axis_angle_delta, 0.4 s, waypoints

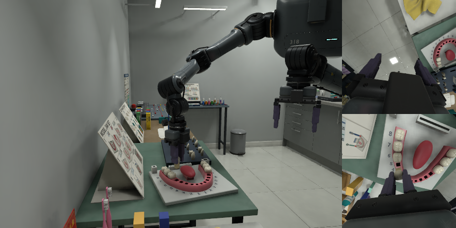R 514 -423 131, -1 0 -100, -97 25 0, 22. L 463 -33 299, 0 0 -100, 0 -100 0, 94. Base. Camera 1256 -13 467, -85 -50 -18, -51 86 -1

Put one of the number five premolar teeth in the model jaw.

right position: 0.5 -0.1 -3.5; rotation: -0.08 -0.18 -0.98 2.0; gripper: 0.0
left position: 0.0 0.0 0.0; rotation: -0.70 0.72 0.05 0.1
base: 0.0 0.0 0.0
